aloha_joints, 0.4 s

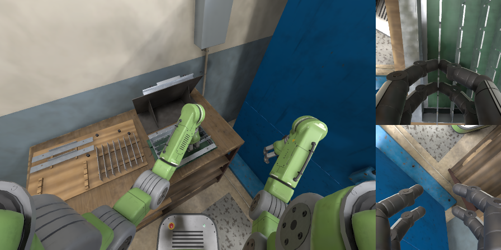R joints 35 -18 60 73 110 159 -2, 385 -410 107, 0 0 -100, 22 97 0, 40, tips 18 -28 146, 18 28 147, -18 28 147, -18 -28 147. L joints -28 6 39 67 116 152 -5, 470 -7 80, -3 3 -100, 87 50 -1, 0, tips 19 6 145, 18 -5 146, -18 -5 145, -18 6 145. Torso joints 785. Base. Head 0 53. Camera 98 8 765, 60 0 -80, 0 -100 0
[-0.497, 0.098, 0.674, 1.177, 2.019, 2.647, -0.096, 0.00, 0.019, 0.006, 0.145, 0.018, -0.005, 0.146, -0.018, -0.005, 0.145, -0.018, 0.006, 0.145, 0.612, -0.308, 1.053, 1.283, 1.927, 2.772, -0.029, 0.32, 0.018, -0.028, 0.146, 0.018, 0.028, 0.147, -0.018, 0.028, 0.147, -0.018, -0.028, 0.147, 0.785, 0.000, 0.000, 0.000, 0.000, 0.933]

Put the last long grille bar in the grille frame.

[-0.503, 0.125, 0.629, 1.178, 2.048, 2.609, -0.059, 0.00, 0.019, -0.021, 0.128, 0.018, 0.034, 0.115, -0.019, 0.033, 0.116, -0.019, -0.032, 0.116, 0.612, -0.308, 1.053, 1.283, 1.927, 2.772, -0.030, 0.32, 0.018, -0.028, 0.146, 0.018, 0.028, 0.147, -0.018, 0.028, 0.147, -0.018, -0.028, 0.147, 0.786, 0.000, 0.000, 0.000, 0.000, 0.933]
